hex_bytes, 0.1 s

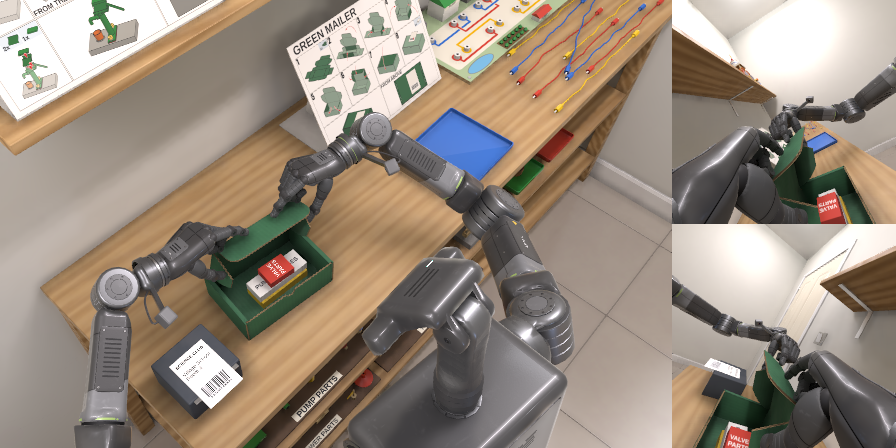R -63 1007 763, -45 74 -50, -66 -66 -37, 52, tips 14 0 124, 15 92 125, 6 43 74, -10 40 66, -21 39 60. L -171 1006 671, 57 73 38, -46 66 -59, 52, tips 15 -1 124, 15 -92 126, 7 -44 74, -10 -40 66, -21 -39 60. Base. Camera 2018, 1 81 59, 100 -2 0

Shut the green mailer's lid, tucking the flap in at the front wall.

8407D682D7F681479F7A77FF80280C80080080080080080080080080080080080083E82A8307ED7F987A7BB800800800800800800800800800800800800800800800800800800
